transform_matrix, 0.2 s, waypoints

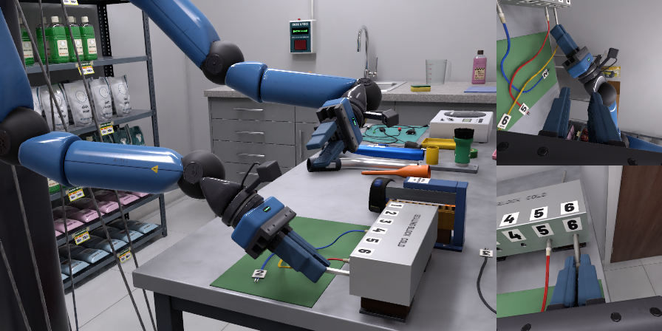R 659 -158 50, 84 -5 -55, -6 -100 0, 7. L 603 48 170, -15 -94 -32, -28 -27 92, 26. Base. Camera 855 -806 382, -40 88 -25, 91 41 -4
right matrix: 0.547 -0.056 0.835 0.659 -0.030 -0.998 -0.047 -0.158 0.836 0.000 -0.548 0.050; gripper: 0.007
left matrix: 0.948 -0.283 -0.146 0.603 -0.225 -0.267 -0.937 0.048 0.226 0.921 -0.317 0.170; gripper: 0.026
base: 0.000 0.000 0.000

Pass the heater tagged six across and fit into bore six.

right matrix: 0.548 -0.055 0.835 0.678 -0.030 -0.998 -0.047 -0.159 0.836 0.001 -0.549 0.050; gripper: 0.000
left matrix: 0.947 -0.284 -0.149 0.603 -0.227 -0.266 -0.937 0.048 0.227 0.921 -0.317 0.170
